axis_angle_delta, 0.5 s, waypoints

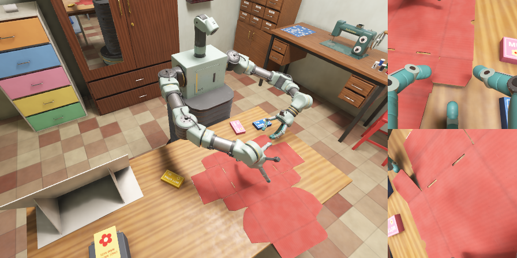R 614 -37 66, -13 58 -81, 20 -78 -59, 142, tips 0 -97 138, 85 49 138, -85 50 139. L 508 156 54, -1 -77 -64, -87 -31 39, 66, tips 0 41 146, 36 -21 146, -36 -20 146. Base. Camera 942 -610 876, -59 37 -71, 53 85 1

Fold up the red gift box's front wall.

right position: 1.6 0.4 0.5; rotation: 0.90 0.24 -0.37 6.1; thumb: 0.0 -0.1 0.0; index: 0.0 0.1 -0.1; middle: 0.1 0.0 0.0
left position: 0.0 0.0 0.0; rotation: -0.73 -0.58 0.38 0.1; gripper: 6.6; thumb: 0.0 0.0 0.0; index: 0.0 0.0 0.0; middle: 0.0 0.0 0.0
base: 0.0 0.0 0.0
